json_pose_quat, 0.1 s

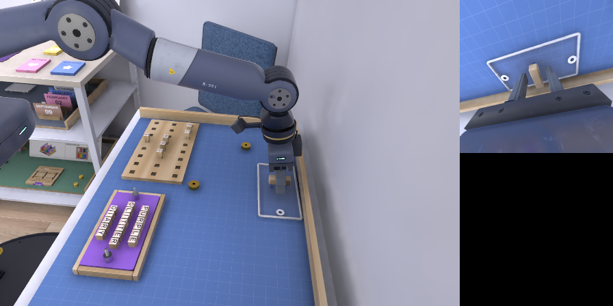R 781 43 41, 17 0 -99, -3 100 0, 40. Base. Camera 689 -509 518, -4 80 -60, 100 8 5
{"arm": {"position": [0.781, 0.043, 0.041], "rotation": [0.084, -0.013, 0.996, 0.000], "gripper": 0.040}, "base": [0.000, 0.000, 0.000]}

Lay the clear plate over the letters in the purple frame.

{"arm": {"position": [0.781, 0.043, 0.042], "gripper": 0.000}}
